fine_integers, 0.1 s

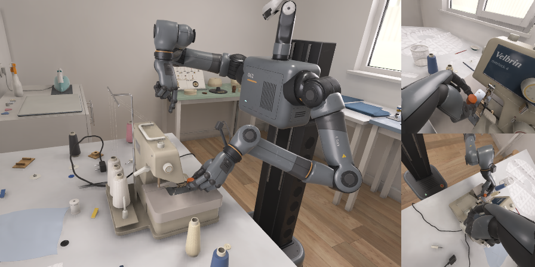R 520 -89 1068, 22 -52 -83, -16 82 -55, 0, tips 35 77 95, 30 110 121, 6 40 65, -13 38 60. L 512 175 863, 50 -53 -69, -61 -78 16, 7, tips 18 -30 123, 25 -62 125, 6 -45 64, -14 -43 56. Base. Camera 849 767 1312, -47 -79 -38, -87 49 6
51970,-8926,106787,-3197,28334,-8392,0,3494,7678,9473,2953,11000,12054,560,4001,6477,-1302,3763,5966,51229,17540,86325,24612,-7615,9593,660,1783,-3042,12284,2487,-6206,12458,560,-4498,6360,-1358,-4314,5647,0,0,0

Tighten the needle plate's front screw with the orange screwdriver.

52040,-8912,106772,-3201,28339,-8397,0,3485,7665,9430,2939,10962,12061,560,4003,6468,-1281,3768,5956,51327,17629,86111,23664,-9293,9039,0,1936,-4204,11957,2393,-5170,12149,560,-4505,6360,-1350,-4322,5649,-4,1,-3
